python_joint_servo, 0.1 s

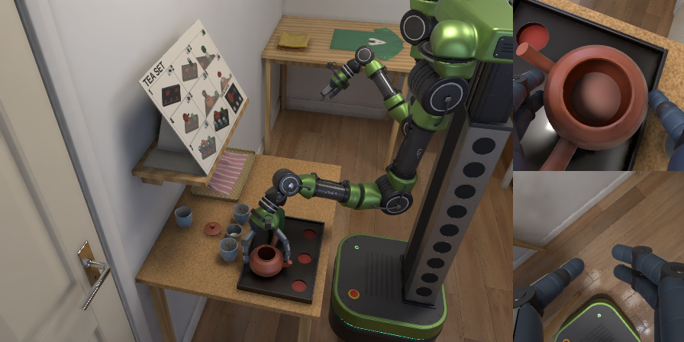R joints 38 -18 145 42 -97 93, 383 -359 151, 41 -29 -87, -57 -82 0, 28, tips 0 -23 146, 12 22 146, -12 22 147. L joints 17 1 108 -29 -65 167, 474 478 53, -17 56 -81, 96 27 -1, 102, tips 0 59 145, 12 -61 147, -12 -59 147. Torso joints 573. Base. Camera 314 1288 1070, 17 -75 -64, -98 -22 0
right.servo_j([0.660, -0.315, 2.538, 0.727, -1.693, 1.623])
right.gripper.move(0.028)
right.move_thumb(0.000, -0.023, 0.146)
right.move_index(0.012, 0.022, 0.146)
right.move_middle(-0.012, 0.022, 0.147)
left.servo_j([0.299, 0.012, 1.885, -0.499, -1.143, 2.909])
left.gripper.move(0.102)
left.move_thumb(0.000, 0.059, 0.145)
left.move_index(0.012, -0.061, 0.147)
left.move_middle(-0.012, -0.059, 0.147)
torso.move(0.573)
base.move(0.000, 0.000, 0.000)

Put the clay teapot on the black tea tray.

right.move_thumb(0.000, -0.024, 0.146)
right.move_index(0.012, 0.022, 0.147)
right.move_middle(-0.012, 0.023, 0.147)
left.servo_j([0.302, 0.043, 1.978, -0.436, -1.242, 2.835])
left.gripper.move(0.126)
left.move_thumb(0.000, 0.073, 0.145)
left.move_index(0.012, -0.070, 0.147)
left.move_middle(-0.012, -0.072, 0.147)
